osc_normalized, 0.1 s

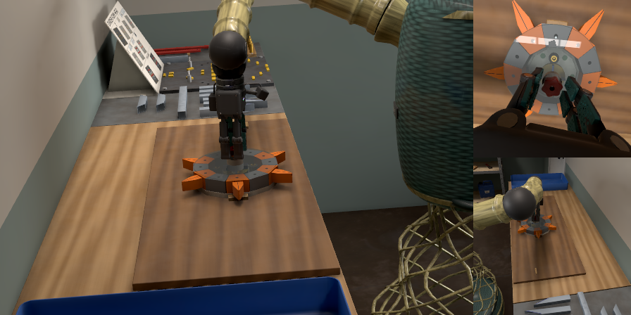R 587 121 101, 1 0 -100, 9 100 0, 43. Camera 440 1735 704, 8 -93 -36, -100 -6 -6

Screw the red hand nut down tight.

[0.000, 0.000, 0.000, 0.001, 0.001, 0.195, 0.95]
